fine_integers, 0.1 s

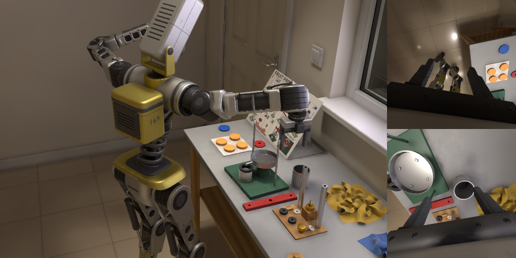R 387 -389 178, 0 1 -100, 82 -57 0, 88. L 370 335 322, 0 0 -100, 58 -81 0, 70. Base. Camera -987 -1085 1074, 65 58 -48, 66 -75 -1
38743,-38909,17835,-27765,-14525,-100,8815,36974,33533,32229,-29914,-9590,-6,6990,0,0,0

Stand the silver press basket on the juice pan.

38865,-42317,14935,-28775,-12581,-20,8815,36983,33532,32229,-29904,-9583,-13,6990,-1,-4,-1
